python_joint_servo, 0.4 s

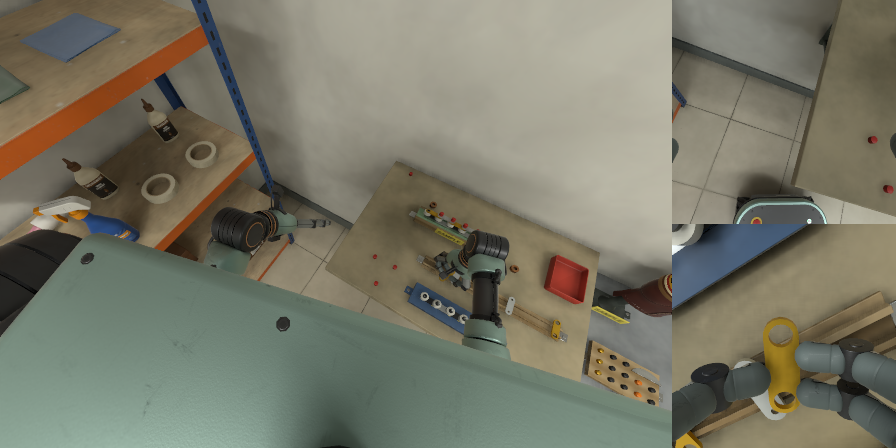R joints 2 3 87 3 -89 -48, 426 -256 904, 0 0 -100, 67 75 0, 13, tips 0 -16 129, 12 14 131, -12 14 131. L joints -28 4 138 12 -72 96, 393 204 1095, 60 -17 -78, -2 -98 20, 126, tips 0 75 145, 12 -74 147, -12 -74 147. Torso joints 945. Base. Camera 113 18 1687, 44 13 -89, 29 -96 0
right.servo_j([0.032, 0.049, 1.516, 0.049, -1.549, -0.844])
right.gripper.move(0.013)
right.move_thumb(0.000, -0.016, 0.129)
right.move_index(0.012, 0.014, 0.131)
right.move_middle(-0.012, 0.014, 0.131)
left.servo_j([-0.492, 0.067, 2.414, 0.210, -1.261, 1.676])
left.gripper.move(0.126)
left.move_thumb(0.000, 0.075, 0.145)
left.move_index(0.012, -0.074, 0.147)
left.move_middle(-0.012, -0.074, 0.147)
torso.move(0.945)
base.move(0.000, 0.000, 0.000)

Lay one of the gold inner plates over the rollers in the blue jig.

right.servo_j([-0.032, 0.047, 1.635, 0.046, -1.603, -0.513])
right.gripper.move(0.000)
right.move_thumb(0.000, -0.010, 0.126)
right.move_index(0.012, 0.009, 0.129)
right.move_middle(-0.012, 0.009, 0.129)
